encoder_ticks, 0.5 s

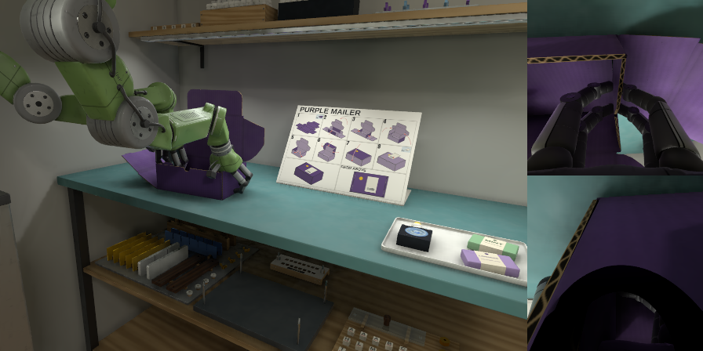R joints -6 -18 37 75 20 -79 -67, 532 -158 10, 45 1 -89, -9 100 -3, 14, tips 18 -18 130, 18 12 127, -18 12 128, -18 -18 130. L joints -25 -13 43 69 24 -108 -28, 490 59 42, 25 9 -96, -7 99 7, 0, tips 19 6 146, 18 -9 146, -18 -6 144, -18 8 144. Torso joints 833. Base. Camera -309 -733 320, 84 47 -25, 50 -87 3
1981,1843,2465,2899,2281,1150,1284,14,18,-18,130,18,12,127,-18,12,128,-18,-18,130,1765,1901,2540,2836,2317,825,1729,0,19,6,146,18,-9,146,-18,-6,144,-18,8,144,833,0,0,2048

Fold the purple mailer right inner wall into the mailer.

1992,1841,2443,2896,2281,1203,1249,11,18,-17,131,18,10,131,-18,5,131,-18,-19,131,1765,1905,2537,2832,2316,827,1728,0,18,8,138,18,7,131,-18,27,103,-18,-6,131,832,0,0,2048
